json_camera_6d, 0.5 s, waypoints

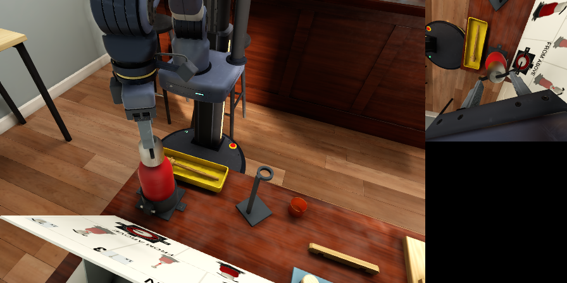R -128 -23 491, -4 71 70, 21 70 -69, 61. Camera 590, 4 -70 -71
{"arm": {"position": [-0.128, -0.023, 0.491], "rotation": [0.977, -0.115, 0.178, 0.207, 0.695, -0.688], "gripper": 0.061}}

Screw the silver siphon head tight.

{"arm": {"position": [-0.129, -0.008, 0.505], "rotation": [0.489, -0.599, 0.635, 0.871, 0.373, -0.319], "gripper": 0.061}}
